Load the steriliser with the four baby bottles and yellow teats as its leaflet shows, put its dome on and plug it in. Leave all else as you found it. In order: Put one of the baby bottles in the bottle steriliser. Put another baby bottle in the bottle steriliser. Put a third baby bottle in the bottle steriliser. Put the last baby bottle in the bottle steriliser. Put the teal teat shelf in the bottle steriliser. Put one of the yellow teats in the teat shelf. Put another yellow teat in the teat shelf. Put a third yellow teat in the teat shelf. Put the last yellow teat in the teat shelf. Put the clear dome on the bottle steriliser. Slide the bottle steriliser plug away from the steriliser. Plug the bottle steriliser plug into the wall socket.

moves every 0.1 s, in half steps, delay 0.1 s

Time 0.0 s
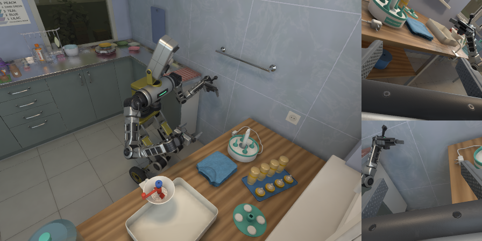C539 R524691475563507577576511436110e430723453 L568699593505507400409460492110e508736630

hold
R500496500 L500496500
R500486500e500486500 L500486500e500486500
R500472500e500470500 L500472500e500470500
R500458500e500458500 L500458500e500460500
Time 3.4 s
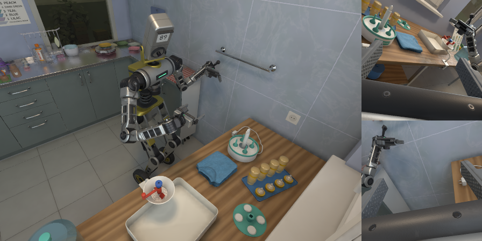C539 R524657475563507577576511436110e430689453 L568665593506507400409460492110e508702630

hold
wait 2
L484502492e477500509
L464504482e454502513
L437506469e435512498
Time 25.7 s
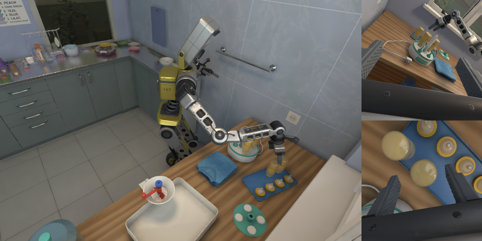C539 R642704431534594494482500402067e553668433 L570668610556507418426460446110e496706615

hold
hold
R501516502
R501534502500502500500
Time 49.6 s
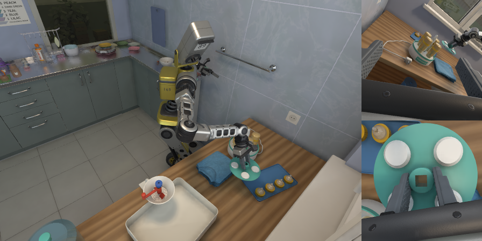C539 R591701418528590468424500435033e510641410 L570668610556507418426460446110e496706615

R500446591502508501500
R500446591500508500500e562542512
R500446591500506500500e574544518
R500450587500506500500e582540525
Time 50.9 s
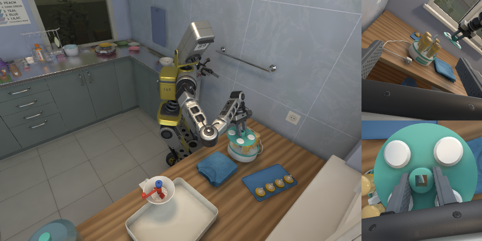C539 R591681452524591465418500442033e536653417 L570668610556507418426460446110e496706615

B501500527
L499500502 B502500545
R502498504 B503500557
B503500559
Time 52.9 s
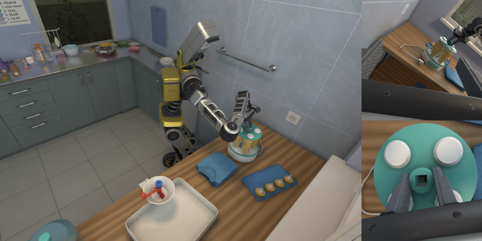C539 R611693476532591472434500425033e562654426 L554668624574507433441460430110e480706613

R499512499
R499506499
hold
hold
R499502499501500501517
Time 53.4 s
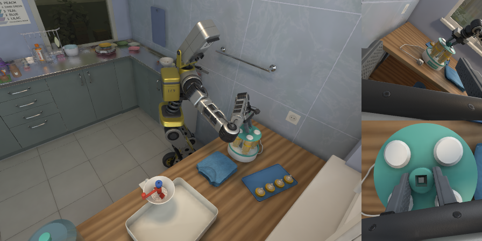C539 R611694475532591472434500425033e562654426 L554668624574507433441460430110e480706613

hold
hold
hold
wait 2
R503472497500502500500
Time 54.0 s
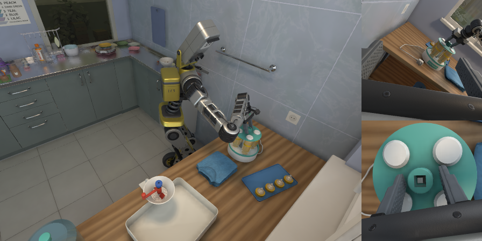C539 R611695475532591473434500425050e562654426 L554668624574507433441460430110e480706613

R507450487
R522452458500506500500
R538472426499508501503
R547502410499510501500
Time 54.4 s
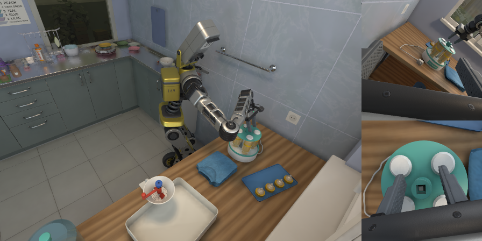C539 R615686467530591471431500427053e559649424 L554668624574507433441460430110e480706613

R548528409499510499500
R546544409499512499500
R543550409499512499500
R539554408500512500500
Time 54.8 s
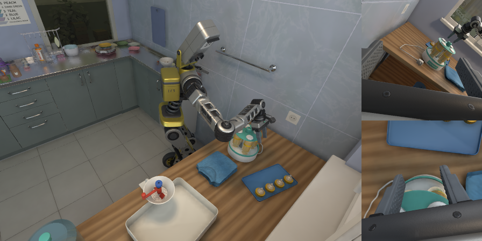C539 R625694447527591468425499434053e553648420 L554668624574507433441460430110e480706613

R533556408500512500503
R526558407499512499500
R520560407499512499500
R514564407499512499500
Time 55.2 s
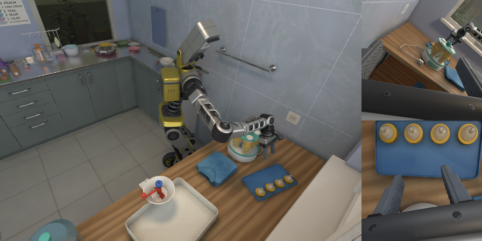C539 R631706427524591466419499441056e551648419 L554668624574507433441460430110e480706613

R507566409499514499500
R502566412499514499500
R499560421500512500500
R499548439500510500500
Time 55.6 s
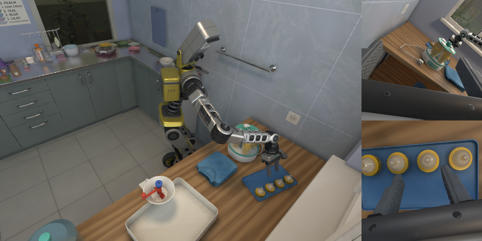C539 R632719408521591463414499449056e551651420 L554668624574507433441460430110e480706613

R498532460
R498516482499504499500
hold
R500502500500500500500
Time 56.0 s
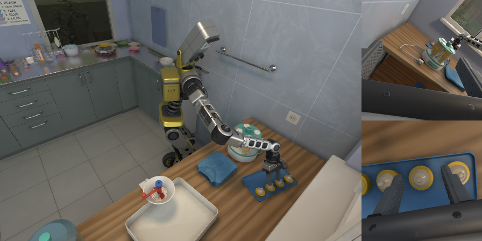C539 R631723403520590462412499452056e551652420 L554668624574507433441460430110e480706613

hold
hold
R506518505
R509538511501498499500
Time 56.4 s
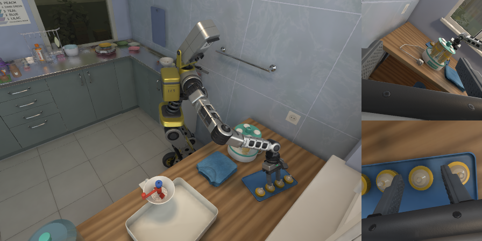C539 R632725403520591463412499452056e552653421 L554668624574507433441460430110e480706613

R509556511
R506560505e516520515
R503556503500498500500e516520515
R501542501
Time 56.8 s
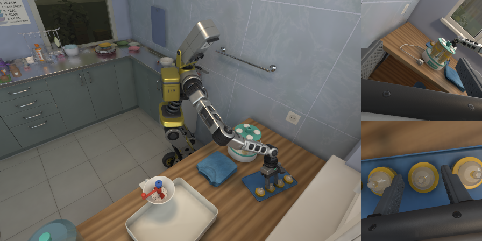C539 R633737405521591463413500451056e555658424 L554667624574507433441460430110e480706612

R499528501
R500514500
R500506500
hold
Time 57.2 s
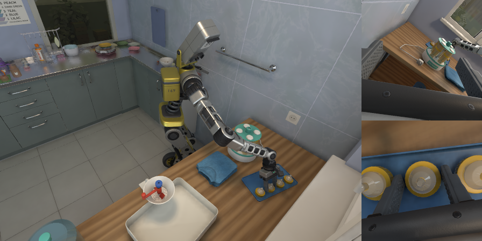C539 R633741405521591464413500450056e556660425 L554668624574507433441460430110e480706612

R500500500
R500500500500500500460
R500500500500500500460
R500502500500500500490
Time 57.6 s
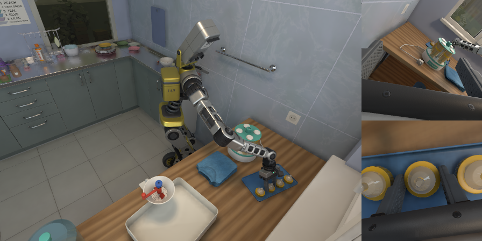C539 R633741405521591464413500450050e556660425 L554668624574507433441460430110e480706612

R500502500500500500490
R500500500500500500490
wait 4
R500472500
R499442504
R497414519500498500500
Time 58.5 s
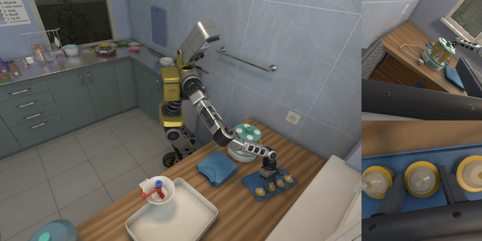C539 R633735405521591463413500450050e555657423 L554668624574507433441460430110e480706612

R496404537500496500500
R494404554500492500500
R492414571501490501500
R489426585501488501500
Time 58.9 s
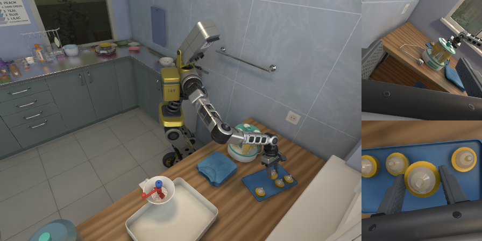C539 R632715416523591465416500446050e550649419 L554668624574507433441460430110e480706612

R488434593500488500500
R488440595500486500500
R489444598501486501500
R487446602501486501500
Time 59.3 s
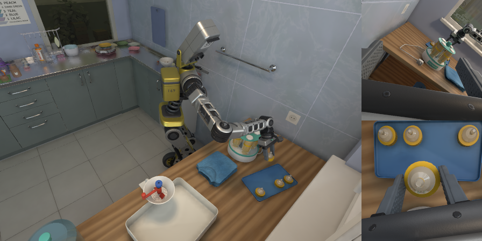C539 R630703433526590467421500438050e550647419 L554668624574507433441460430110e480706612

R487446602500486500500
R489446601500486500500
R489446601501486501500
R489450601501486501500e554510533
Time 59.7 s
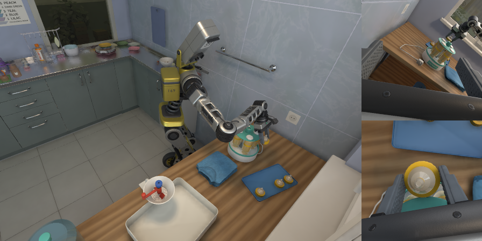C539 R627690458530591470429500430050e559651424 L554668624574507433441460430110e480706612

R487458597500486500500
R490480575500490500500
R494502548500492500500
R498508523
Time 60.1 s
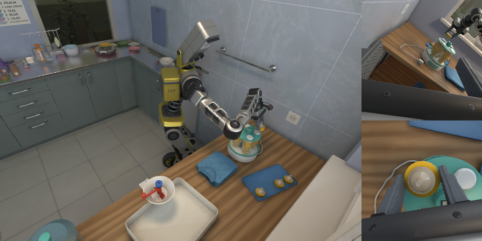C539 R625685473532591472434501425050e567652430 L554668624574507433441460430110e480706612

R499504507
hold
hold
R498520496500500503500
R497538494
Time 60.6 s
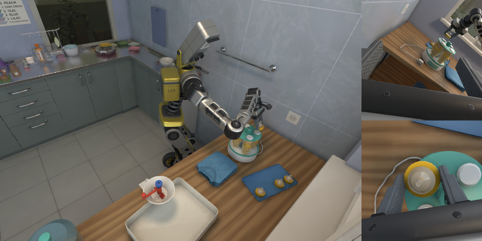C539 R624686475533591473435501424050e568654431 L554668624574507433441460430110e480706612

R497542494
R500534497
R500524500
R500516500500500500510
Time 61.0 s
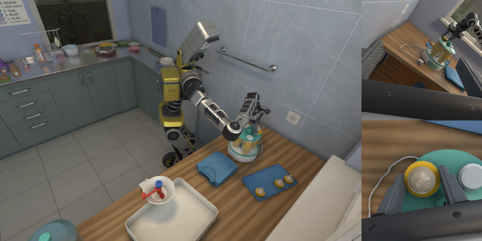C539 R624694474532591473435500424050e566656430 L554668624574507433441460430110e480706612

R500508500500500500508
hold
hold
hold
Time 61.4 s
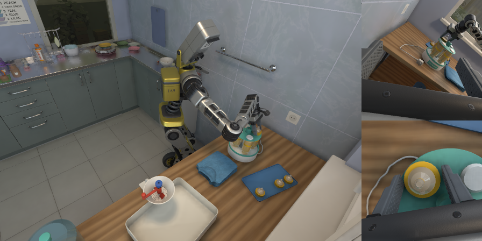C539 R624696474531591473435500424058e566656430 L554668624574507433441460430110e480706612

hold
R500480500
R501456499
R504434490
R507430474499496499500
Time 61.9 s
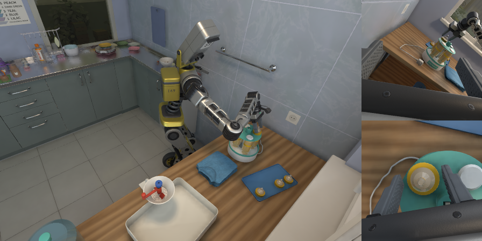C539 R624690474532591473435500424058e567655430 L554668624574507433441460430110e480706612

R515466446500492497500
R522512420500490497500
R527536405499490499500
R526540404497488497500
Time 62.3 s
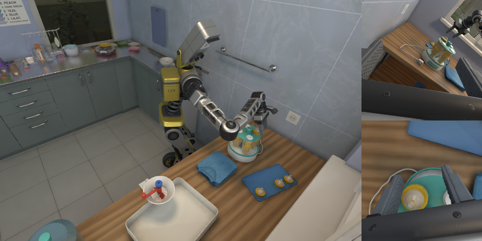C539 R629686458535590474440500420058e558649423 L554668624574507433441460430110e480706612

R520540404498488496500
R514540405498488496500
R506542405498488496500
R495542405498486496500
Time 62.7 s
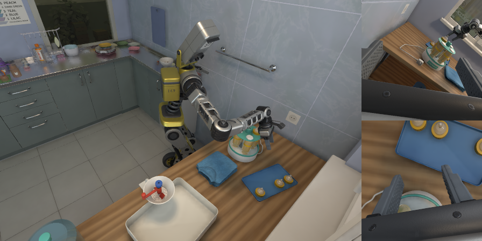C539 R632695437539589477448500415058e546643417 L554668624574507433441460430110e480706612

R483542406498486496500
R475540409498488496500
R468540411500488497500
R461540412499488499500
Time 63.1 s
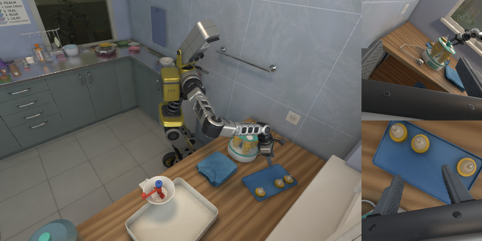C539 R627704418543588480457501410058e536634414 L554668624574507433441460430110e480706612

R457540414497488497500
R458542418498490496500
R467554435500492497500
R477566454499494499500
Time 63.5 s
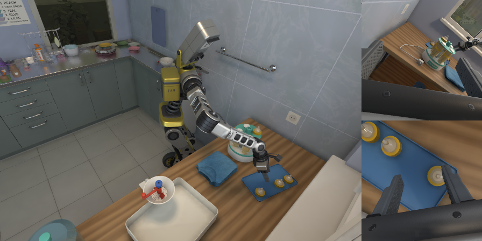C539 R618714401546587482464500407058e531629414 L554668624574507433441460430110e480706612

R489560479
R497540492
R500520500500500500500
hold
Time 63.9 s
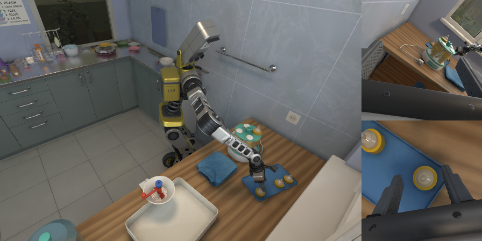C539 R617723398547587483465500406058e534632414 L554668624574507433441460430110e480706612

hold
hold
R501516501
R503534503
R501554501
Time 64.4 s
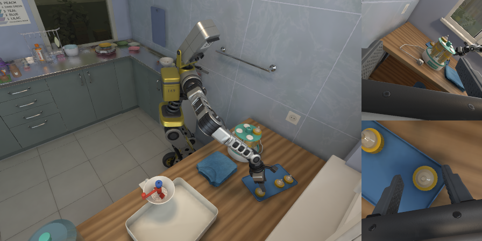C539 R617726398547587483465500406058e535634414 L554668624574507433441460430110e480706612

R500560500
R500556500
R500544500
R500530500
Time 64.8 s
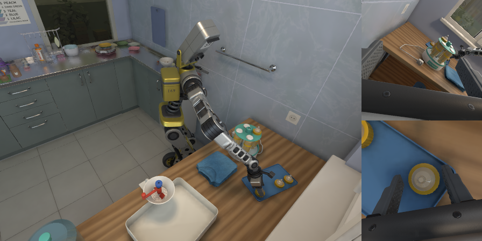C539 R617737398547587483465500406058e539642415 L554668624574507433441460430110e480706612

R500516500
R500506500
hold
R500500500
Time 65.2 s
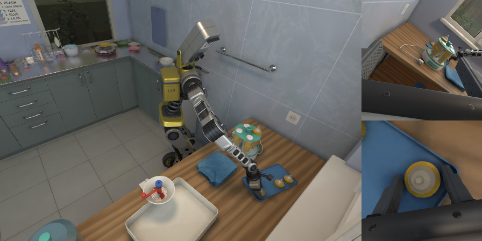C539 R617741398547587483465500406058e540643415 L554668624574507433441460430110e480706612

R500500500500500500460
R500500500500500500460
R500500500500500500490
R500500500500500500490
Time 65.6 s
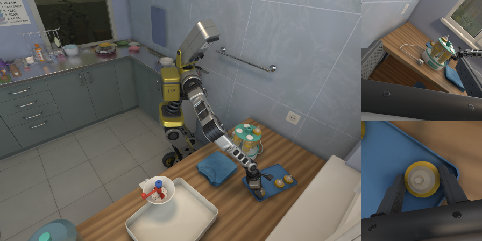C539 R617741398547587483465500406050e540643415 L554668624574507433441460430110e480706612

R500500500500500500490
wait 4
R500472500
R502442504500498500500
R505414513500492500500
R507402525500484500500
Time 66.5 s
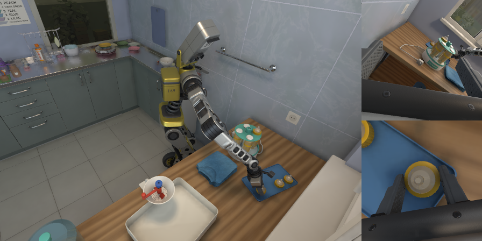C539 R618730399547586484467500406050e536636414 L554668624574507433441460430110e480706612

R510404542500476500500e463458496
R515416555500468500500e469472498
R515438555501468501500
R512458552501470501500
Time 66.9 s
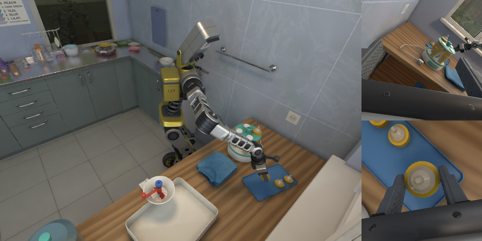C539 R620712409549587493487500401050e530629414 L554668624574507433441460430110e480706613

R512464558501468499500
R507460566501466499500
R500458574500464500500
R494456581500462500500
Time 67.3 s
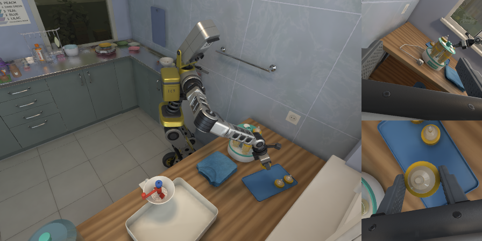C539 R622704423550586506512500401050e528627414 L554668624574507433441460430110e480706613

R485458587500460500500
R478458589500462500500
R471456593501462501500
R465456598501462501500
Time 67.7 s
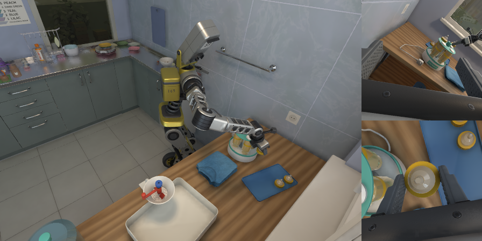C539 R618696440547587518536499407050e526625414 L554668624574507433441460430110e480706613

R463458596500462500500
R466462591500466500500
R475472569501474501500
R483482545501482501500
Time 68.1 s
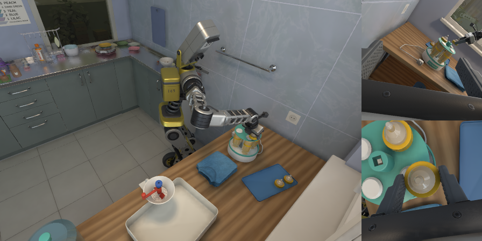C539 R610686461540587530561499421050e524624414 L554668624574507433441460430110e480706613

R492492520
hold
R501500501
hold
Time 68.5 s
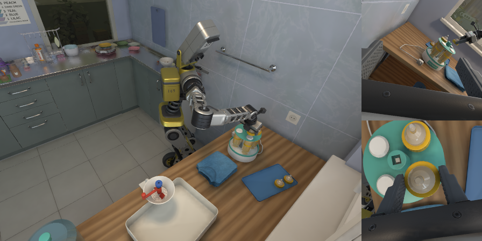C539 R609685463538587532564500423050e524624414 L554668624574507433441460430110e480706613

R500504500
R499520501
R500536503501498499500
R500540503
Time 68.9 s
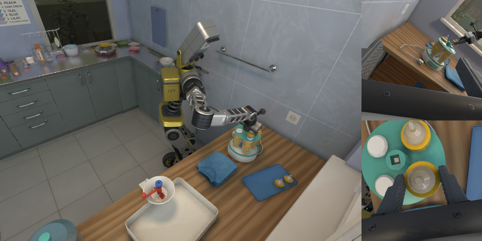C539 R609688464538587532564500423050e525624414 L554668624574507433441460430110e480706613

R500536500
R500526500
R500516500500500500510
R500508500500500500508
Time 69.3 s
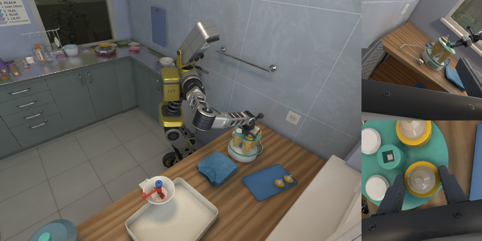C539 R609695464539586533564500423050e527625414 L554668624574507433441460430110e480706613

hold
hold
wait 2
R500478500
R500454500e489498500
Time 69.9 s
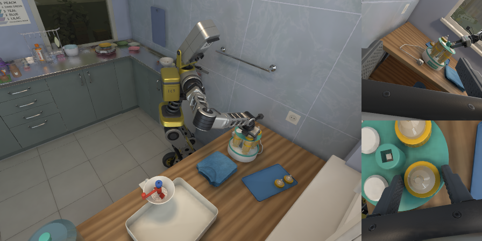C539 R609695464539586533564500423058e527625414 L554668624574507433441460430110e480706613

R500426500e482498499
R504412496499504501500
R515426481499514501500
R530456465500524500500
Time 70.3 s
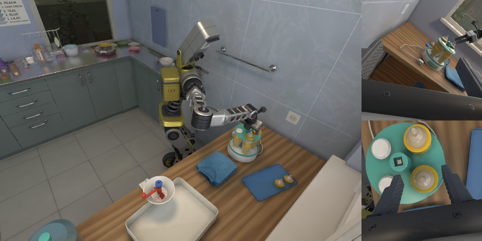C539 R610679463539587531562500422058e524625414 L554668624574507433441460430110e480706612

R540498453500532500500
R545534449500536500500
R546552447500536500500
R544556446500536500500
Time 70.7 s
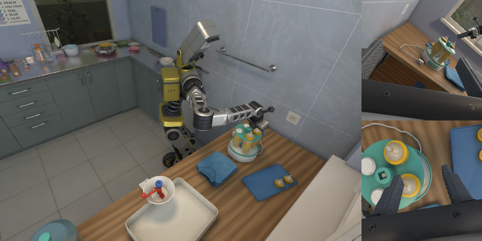C539 R618681453545587521542500409058e528627414 L554668624574507433441460430110e480706612

R542558446500538500500
R543558447500538500500
R543558447499536499500
R543556444499536499500
